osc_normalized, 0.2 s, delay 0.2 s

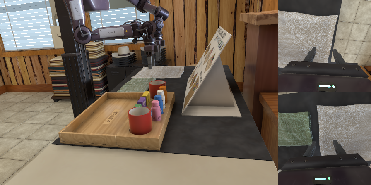R 424 -112 72, 0 0 -100, 0 100 0, 60. L 425 113 72, -1 0 -100, 0 100 0, 59. Base. Camera 691 -1311 341, -27 91 -33, 96 25 -9

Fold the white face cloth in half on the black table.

[0.078, 0.000, -0.019, 0.000, 0.000, 0.000, 0.00, 0.076, 0.000, -0.019, 0.000, 0.000, 0.000, 0.00, 0.000, 0.000, 0.000]
